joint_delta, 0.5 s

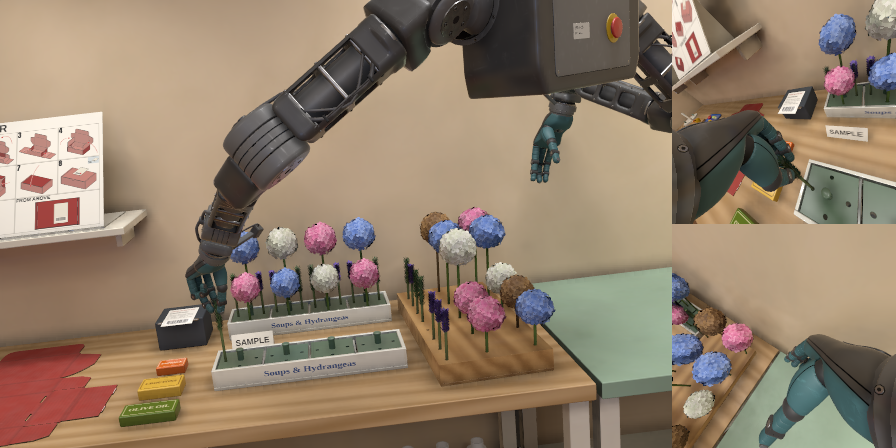R joints -37 20 39 136 49 -96 31, 250 -395 340, -25 49 -84, 77 -43 -48, 96, tips 15 -12 123, 21 106 124, 4 106 125, -13 107 122. L joints 33 51 -61 75 36 -31 45, 582 378 167, 1 -6 -100, -100 -8 -1, 9, tips 14 -31 124, 24 -54 126, 7 -55 125, -10 -41 62. Torso joints 763. Base. Camera -635 1067 617, 74 -64 -21, -67 -74 -11

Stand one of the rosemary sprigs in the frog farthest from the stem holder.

L499495500493498504499496t501498500i500502499m499501500r500500500 B500500500
